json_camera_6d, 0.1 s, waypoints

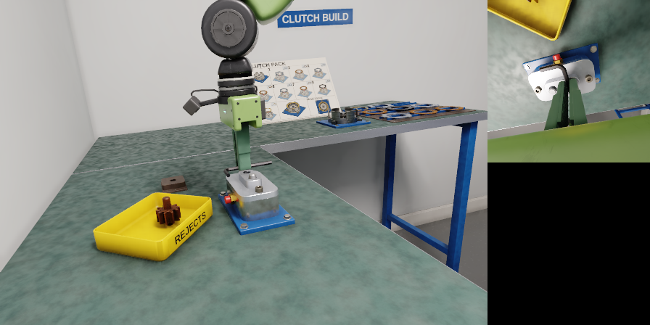R 0 16 598, 8 95 29, -28 -26 92, 6. Base. Camera 260, -8 -95 -29
{"arm": {"position": [0.000, 0.016, 0.598], "rotation": [-0.956, 0.158, -0.249, -0.283, -0.257, 0.924], "gripper": 0.006}, "base": [0.000, 0.000, 0.000]}

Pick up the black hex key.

{"arm": {"position": [0.001, 0.022, 0.600], "rotation": [-0.956, 0.156, -0.247, -0.280, -0.257, 0.925], "gripper": 0.000}, "base": [0.000, 0.000, 0.001]}
